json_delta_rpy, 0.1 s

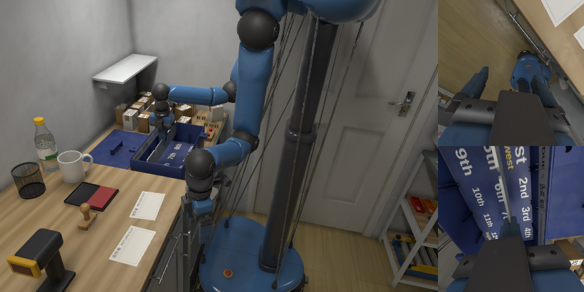R 453 23 925, -1 0 -100, 100 0 -1, 3. L 160 510 968, 0 0 -100, 56 -83 0, 94. Base. Camera 10 1117 1639, 14 -83 -53, -98 -21 6

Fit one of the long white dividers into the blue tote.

{"right": {"grip": 0.00}}
